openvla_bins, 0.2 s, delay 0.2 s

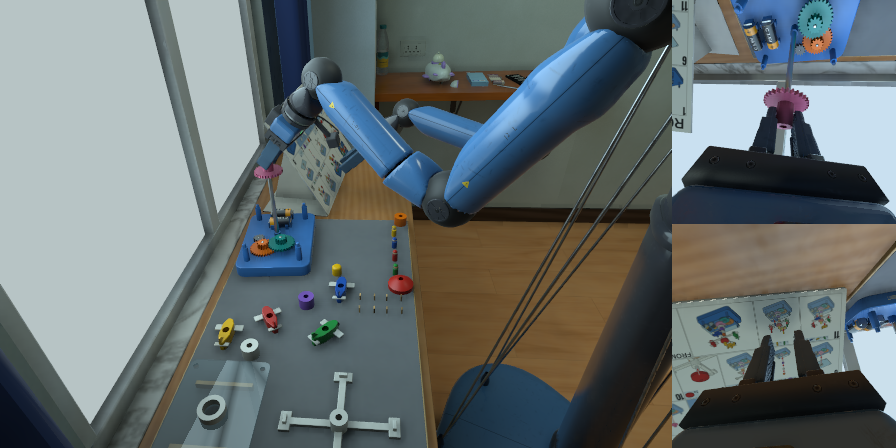R 28 -171 1221, -73 56 40, -3 56 -83, 30. L -147 -141 917, -54 56 62, -34 53 -78, 23. Base. Camera 1502, -4 -83 -55

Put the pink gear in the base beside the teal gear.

128 128 128 128 128 128 80 128 138 135 128 128 128 0 128 128 128
